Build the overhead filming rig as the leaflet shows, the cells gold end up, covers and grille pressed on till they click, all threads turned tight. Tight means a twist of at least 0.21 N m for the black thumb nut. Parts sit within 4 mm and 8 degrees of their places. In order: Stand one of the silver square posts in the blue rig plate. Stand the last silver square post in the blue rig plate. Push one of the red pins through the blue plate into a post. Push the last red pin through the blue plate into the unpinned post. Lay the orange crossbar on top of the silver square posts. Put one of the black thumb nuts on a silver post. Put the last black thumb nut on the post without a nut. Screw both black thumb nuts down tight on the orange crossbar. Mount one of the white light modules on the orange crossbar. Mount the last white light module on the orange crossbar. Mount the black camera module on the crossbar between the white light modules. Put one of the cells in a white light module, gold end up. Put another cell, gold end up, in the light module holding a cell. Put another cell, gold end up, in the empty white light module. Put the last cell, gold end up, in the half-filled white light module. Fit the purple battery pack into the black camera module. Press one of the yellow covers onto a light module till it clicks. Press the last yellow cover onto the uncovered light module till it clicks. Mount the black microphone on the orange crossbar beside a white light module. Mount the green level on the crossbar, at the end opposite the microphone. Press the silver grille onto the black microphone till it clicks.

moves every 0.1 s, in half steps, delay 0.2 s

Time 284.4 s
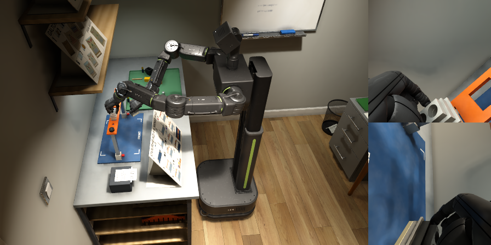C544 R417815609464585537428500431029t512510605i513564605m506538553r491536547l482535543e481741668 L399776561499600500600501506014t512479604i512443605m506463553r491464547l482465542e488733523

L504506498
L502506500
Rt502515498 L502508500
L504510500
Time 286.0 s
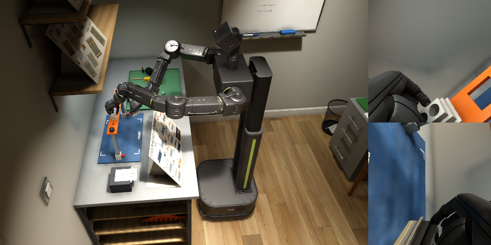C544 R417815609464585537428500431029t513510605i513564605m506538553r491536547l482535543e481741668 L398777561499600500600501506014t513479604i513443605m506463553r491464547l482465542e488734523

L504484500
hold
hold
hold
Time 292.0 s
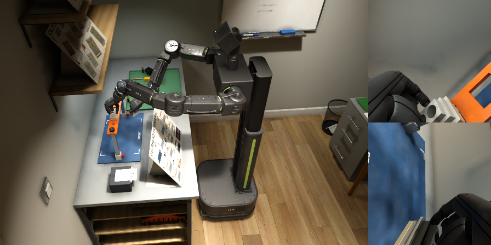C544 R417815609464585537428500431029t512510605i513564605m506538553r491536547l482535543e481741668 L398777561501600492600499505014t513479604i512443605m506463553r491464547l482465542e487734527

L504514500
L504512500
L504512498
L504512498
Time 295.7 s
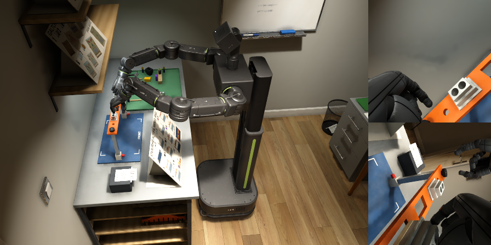C544 R398775598448585497506500400029t513510605i513564605m506538553r491536547l482535543e480739662 L409766552501600492600499505024t512486604i512435605m506464562r491466555l482467550e494727511

hold
hold
Rt500515498
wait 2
R506498498
R506500496500498502500
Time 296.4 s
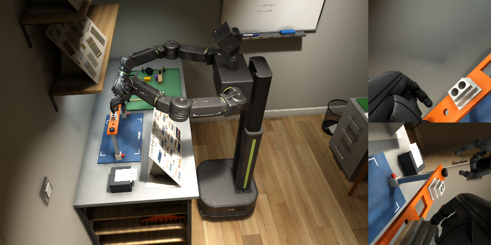C544 R398776598448585497505500400029t513510605i513564605m506538553r491536547l482535543e480739662 L409766552501600492600499505024t512486604i512435605m506464562r491466555l482467550e494727511

R506502496
R504504498
R504504500
R504504500
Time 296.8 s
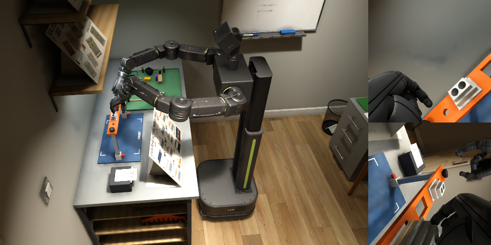C544 R398776597447585497506500400029t513510605i513564605m506538553r491536547l482535543e480739662 L409766552501600492600499505024t512486604i512435605m506464562r491466555l482467550e494727511

R504504500
R504506500
R504508500
R504510500
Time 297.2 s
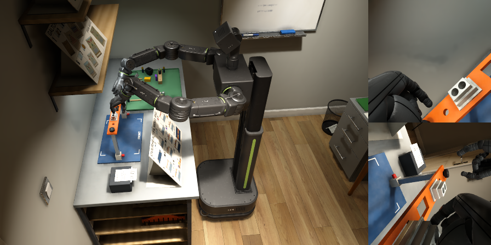C544 R398777597447585497506500400029t513510605i513564605m506538553r491536547l482535543e480739662 L409766552501600492600499505024t512486604i512435605m506464562r491466555l482467550e494727511

R504512500
R504512500
R504514500
R504514500
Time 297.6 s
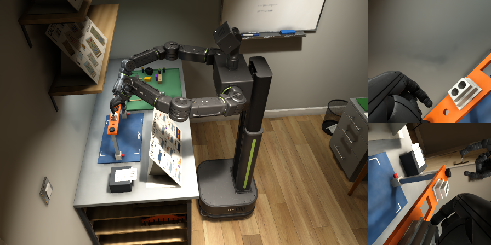C544 R398779597447585497506500400029t513510605i513564605m506538553r491536547l482535543e480740662 L409766552501600492600499505024t512486604i512435605m506464562r491466555l482467550e494727511

R504514500
R504512500
hold
hold
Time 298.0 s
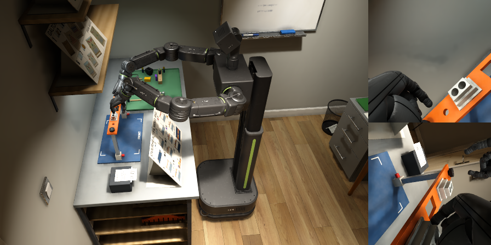C544 R398781597447585497506500400029t513510605i513564605m506538553r491536547l482535543e480742662 L409766552501600492600499505024t512486604i512435605m506464562r491466555l482467550e494727511

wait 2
Lt500502500i501497501m500500502
Lt500508501i502490502m499497515
Lt500516501i504482501m498483533
Lt500520499i505482499m499456538
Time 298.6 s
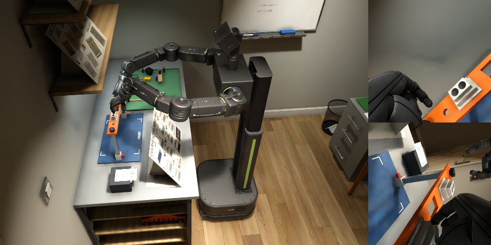C544 R398782597447585497506500400029t512510605i513564605m506538553r491536547l482535543e480742662 L409766552501600492600499505025t512487604i513434605m506464563r491466555l482467550e494727511

Lt501516497i505487497m501455526
Lt501508498m502468508
Li502497499m501484500
hold
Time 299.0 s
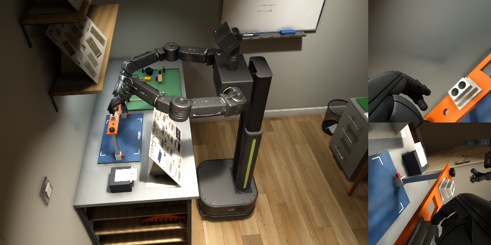C544 R398782597447585497506500400029t512510605i513564605m506538553r491536547l482535543e480742662 L409766552501600492600499505074t512507604i518414605m504426605r491466555l482467550e494727511

hold
hold
hold
Rt500515498
hold
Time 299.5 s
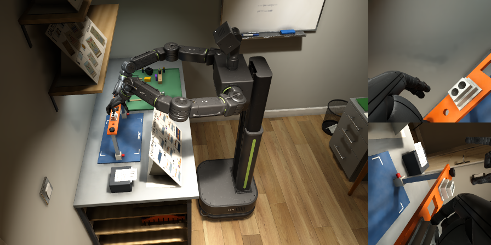C544 R398782597447585497506500400029t512510605i513564605m506538553r491536547l482535543e480742662 L409766552501600492600499505081t513510603i520410604m505411605r491466555l482467550e494727511

hold
Rt500513498i502487497
R504498500500502500500t500506499i501494499
Rt501500500i500501500
R504498500500500500500t500499500
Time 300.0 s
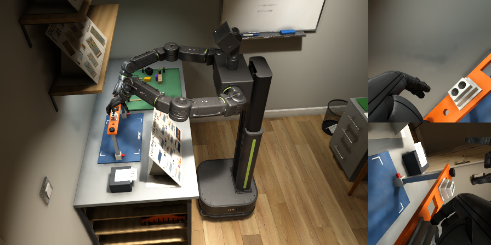C544 R398782597447585497506500400029t512510605i513564605m506538553r491536547l482535543e480742662 L409766552501600492600499505081t513510603i520411604m505411605r491466555l482467550e494727511

Rt500499500i499502500
R506496500t500498500i500502500
R512484501t500496500i500504500
R520472501t500495500i500507500m500499504r500500501l500500502
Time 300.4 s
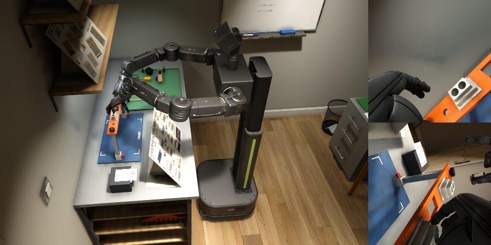C544 R398782597447585497506500400032t512508604i513566605m506538553r491536547l482535543e480742662 L409766552501600492600499505081t513510603i520411604m505411605r491466555l482467550e494727511

R526460502t500498500m500498506r500498505l500499503
R532456504t500501500i500502500m500499506r500499504l501498505e507468520
R538448507500502498500m500500505l500499503
R547446513500506494500r500500502l500500503
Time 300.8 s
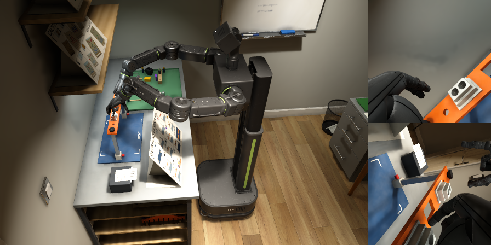C544 R400779597447585497506500400038t512504604i512573605m506537557r491535549l481534545e480740665 L409766551501600492600499505081t513510603i520411604m505411605r491466555l482467550e494727511

R558466536497516484500m500500502
R564496560494524474500r500500502
R557538580492530467500r500500502l501500501
R544572587492532465500
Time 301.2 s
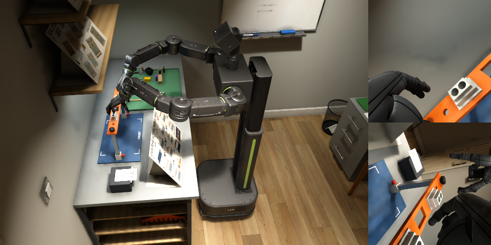C544 R406771599449586498503500400037t512505604i513573605m506537561r491534553l481533549e483733671 L409766551501600492600499505081t513510603i520411604m505411605r491466555l482467550e494727511

R532598588494532466500e522536554
R522610586494530466500r500500501e517542541
R518612583494528468500e516546535
R518614583494528468500e516548531
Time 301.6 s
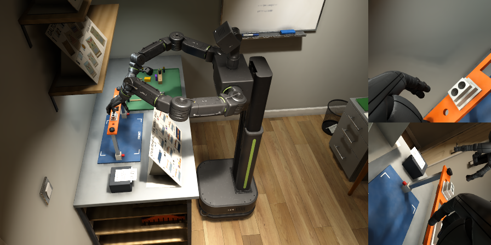C544 R414780612465594502486496401036t512506604i513573605m506537562r491534555l482533550e488735682 L409766552501600492600499505081t513510603i520411604m505411605r491466555l482467550e493727511

R519608579494528470500e512548525
R517602575494526472500e511546519
R515588569496524474500
R516576559497520478500
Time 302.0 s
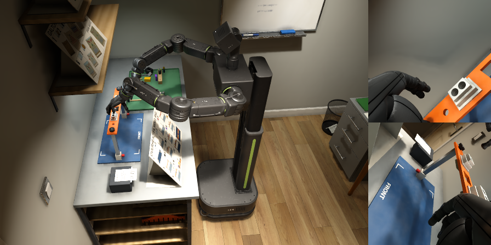C544 R417798625483598502470497405036t512506604i513573605m506537562r491534555l482533550e491742688 L409766552501600492600499505081t513510603i520411604m505411605r491466555l482467550e494727511

R517558547497516482500
R516542535497512486500
R511524523499508492500
hold
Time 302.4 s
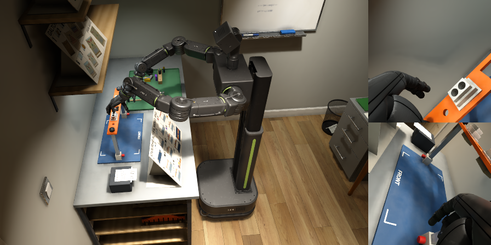C544 R420812636496600501459500409036t512506604i513573605m506537562r491534555l482533550e492748691 L409766552501600492600499505081t513510603i520411604m505411605r491466555l482467550e493727511

hold
hold
hold
hold
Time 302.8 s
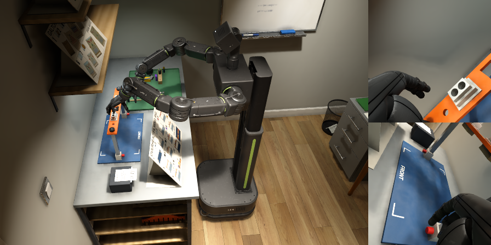C544 R421815639500600500455500410036t512506604i513573605m506537562r491534555l482533550e493750692 L409766552501600492600499505081t513510603i520411604m505411605r491466555l482467550e493727511

hold
R502496496
hold
hold
R502498498
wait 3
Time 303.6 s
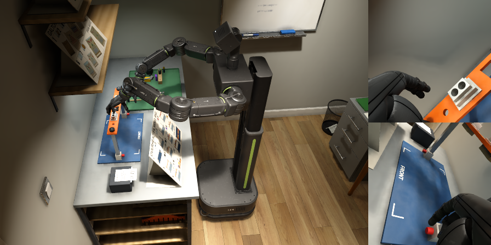C544 R421815638500600500455500410036t512506604i513573605m506537562r491534555l482533550e493750692 L409766552501600491600499505081t513510603i520411604m505411605r491466555l482467550e493727511

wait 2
B500496498
B500487494
B500476489
B500466484
B500457480
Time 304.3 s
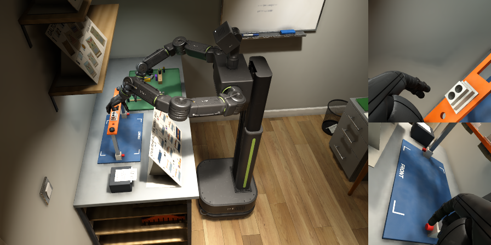C544 R421815642500600501454501411036t512506604i513573605m506537562r491534555l482533550e494750695 L409767555501600492600499504081t513510603i520411604m505411605r491466555l482467550e493727514

B500449476
B500442474
B500438472
B500436471
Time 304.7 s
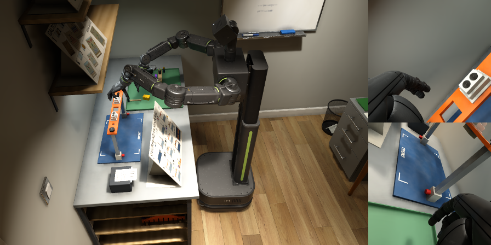C544 R423815671500600501449501414036t512506604i513573605m506537562r491534555l482533550e498750716 L405767586501600492600499498081t513510603i520411604m505411605r491466555l482467550e487727535

B500436470
B499438471
B499442473
B500447475
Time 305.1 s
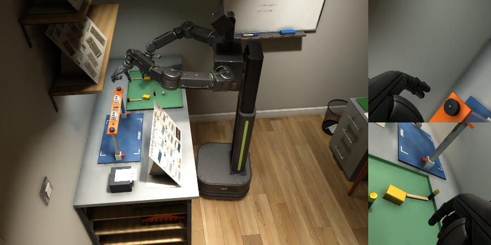C544 R429815711500600500442500419036t512506604i513573605m506537562r491534555l482533550e507750748 L404766627500600491599499490081t513510603i520411604m505411605r491466555l482467550e481727569

B500455479
B500464483
B500474488
B500484492
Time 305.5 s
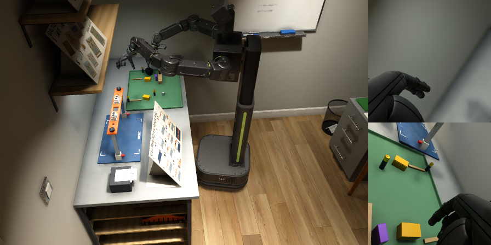C544 R436815742500600500437500423036t512506604i513573605m506537562r491534555l482533550e518750775 L406766660499600491599499483081t513510603i520411604m505411605r491466555l482467550e479727598

hold
hold
hold
hold
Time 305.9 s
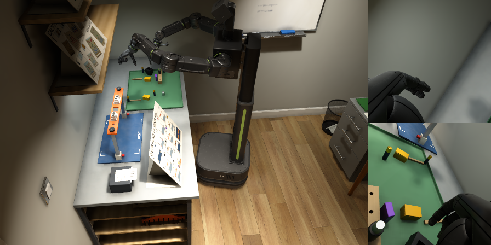C544 R439815750500600500435500424036t512506604i513573605m506537562r491534555l482533550e522750784 L407766669499600491598499481081t513510603i520411604m505411605r491466555l482467550e478727608

hold
hold
hold
hold
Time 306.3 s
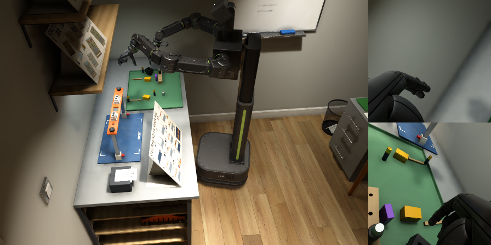C544 R439815750500600500435500424036t512506604i513573605m506537562r491534555l482533550e522750784 L406766668499600491598499481081t513510603i520411604m505411605r491466555l482467550e478727608

hold
hold
R502498498
hold
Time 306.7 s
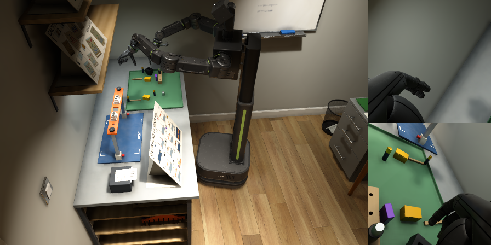C544 R439815750500600500435500424036t512506604i513573605m506537562r491534555l482533550e522750784 L406766668499600491598499481081t513510603i520411604m505411605r491466555l482467550e478727608

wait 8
R478510502 L519520503502502500500t500496501i500503501m500501500
R452524507 L536544510502506500500t500489501i500510501m500507500
R439542509 L558572520504510499500t500485501i500515501m500512500
R443552508498500500500 L572590526504512499500t499487500i500512500m500512500
R462552505 L583600530506514499500t499489500i500511500m500512500
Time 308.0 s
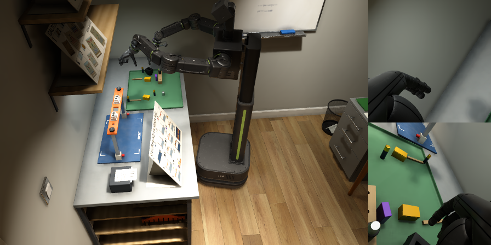C544 R436816750500600500435501424036t512506604i513573605m506537562r491534555l482533550e519752782 L409769669499600492598499480079t513505604i520415605m505413605r491466555l482467550e478728607

R482546501 L589604533506514497500t500487500i500512500m500512500e498540480
R496530499 L593606534506516497500t500492500i500512500m500512500e498542486
R502516500 L593606534506516497500t500495500i500505500m500511500e497546492
L591610532506516497500t500497500i500504500m500505500e497550494
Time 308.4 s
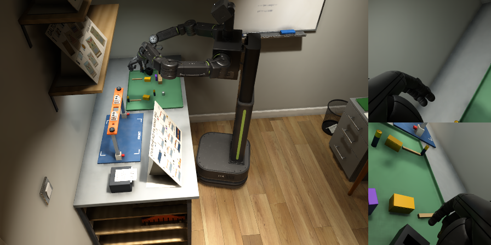C544 R428824751501600499435500424036t512506604i513573605m506537562r491534555l482533550e512759773 L420784674499600494596500473046t512489605i520432605m505429605r491466555l482467550e478734602

L585612531506514497500t500497500m500504500
L576610527506514497500t500500499i500501500m500501500
L563608523506512499500t500495499i500503499m500504499l500500499
L548598516504510499500t500498500i500501500m500501500l500501500
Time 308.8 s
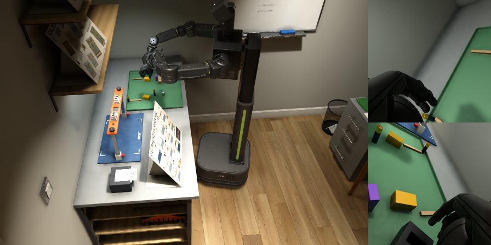C544 R428826751500600499435500424036t512506604i513573605m506537562r491534555l482533550e512761772 L434801679499600497594500465031t513483605i520439605m505439605r491466555l482467550e478742601

L532586510504506499500t500497500i500502500m500502500e500548510
L519570505502504500500t501493499i500504499m500503499r500500498l500500499
L509552503t500501500i500499500m500499500r500501500l500499500
L504532499r500500501l500500501
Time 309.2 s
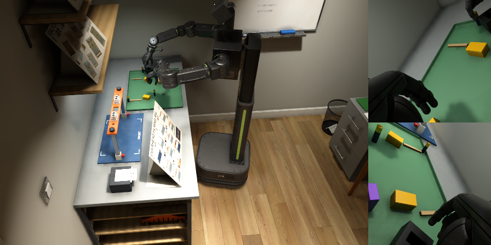C544 R428826751500600500435500424036t512506604i513573605m506537562r491534555l482533550e512761772 L442818683500600499592500460026t513480604i520441605m505441605r491466555l482468550e478751602

hold
hold
hold
hold
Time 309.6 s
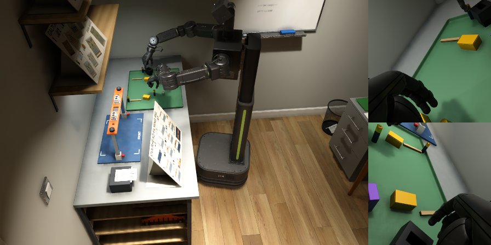C544 R428827751500600500435500424036t512506604i513573605m506537562r491534555l482533550e512761772 L443825683500600500591500459027t513480604i520441605m505441605r491466555l482467550e478755603

hold
hold
hold
L500498500
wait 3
L501510496
R502500498 L503522493
R501514496 L503532493
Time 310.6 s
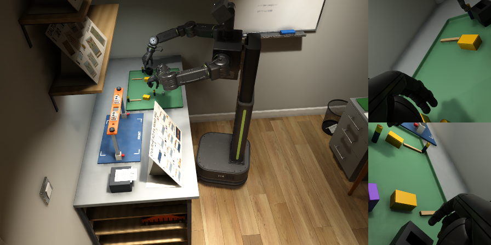C544 R428827751500600499435500424036t512506604i513573605m506537562r491534555l482533550e512761772 L443825683500600500591500459028t513481604i520440605m505441605r491466556l482468550e478755603

R501528494502500502500t500502500i500497500 L503534495t500498500i500502500m500502500
R501536494t500504500i500495500 L502528498t500496500i500505500m500505500
R503534495t500504500i500495500 L502522498502500500500t500496500
R503524495t500504500i500495500 Lt500496500i500505500m500505500
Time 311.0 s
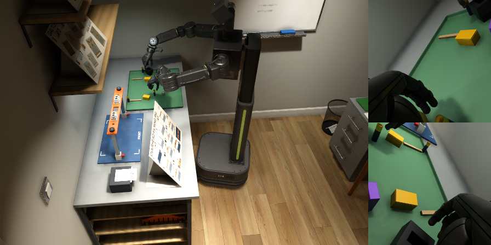C544 R428828751500600500435500424036t512506604i513572605m506537562r491534555l482533550e512762772 L443829683500600500591500459027t513481604i520441605m505441605r491466556l482468550e478757603

Rt500504500i500495500 L502508498t500497500i500505500m500505500
Rt500504500i500495500 L502504500t500497500i500505500m500505500
R502500500t500504500i500495500 L502502500t500497500i500505500m500505500
R502500500t500504500i500495500 Lt500497500i500505500m500505500
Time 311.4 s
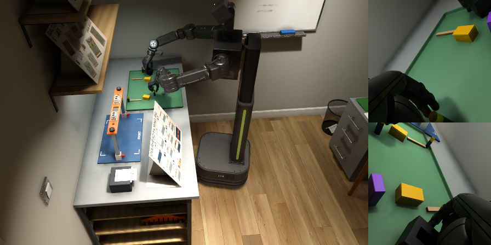C544 R428833750500600500435500424027t512511604i513565605m506537562r491534555l482533550e511765770 L443832682500600500591500459016t513476604i520447605m505447605r491466556l482468550e478759603

Rt500502500i500497500 Lt500496500i500505500m500505500
Rt501507499i501493499m500500499r500500499l500500499 Lt500501500i500503500m500501500
Rt501513498i502488497m500500497r500500497l500500498 Lt500495499i499502499m500502499r500500499l501500499
Rt501514498i502487497 Lt501489497i499504498m500503498r500500497l501500498
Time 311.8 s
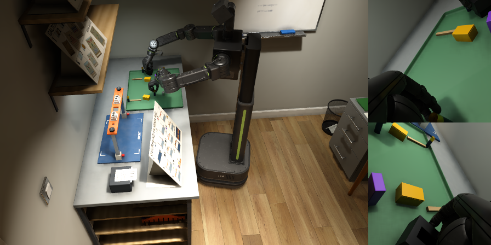C544 R427833751500600500435500424024t512512605i512562606m506537562r491534555l482533550e511765770 L443832683500600501591500459009t513474605i520452606m505453606r491466556l482468550e478760603

Rt501515498i502486497m500500497r500500498l501500498 Lt501485495i499505497m500505497
R504490497i501486497m500500497r500500498l501501498 L502490498l501500498
R504476499r500500498 L502476498t501487496i498508497m500507497r500500498l501500498
R503456495500502500500m500500497r500500498l500500498e500470512 L499454496r500500498e499470494
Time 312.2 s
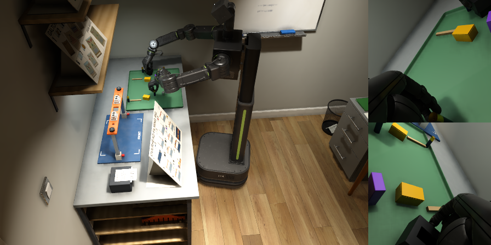C544 R427834751500600500435500424023t513514604i513561605m506537559r491534552l482533548e511765770 L443832683500600500591500459007t513472604i520453605m505453605r491466553l482467549e478760603

R504434491500508500500e506454521 L497434494r500500498l500500498e494458489
R504414477500516500500m500500498r500500498l500500498e509436529 L487414486r500500498l500500498e499444482
R505398460500528500500e512420530 L475394474
R507388440500538500500m500501498r500501498l500501498e509402525 L461382462m499506497r500500498l500499498
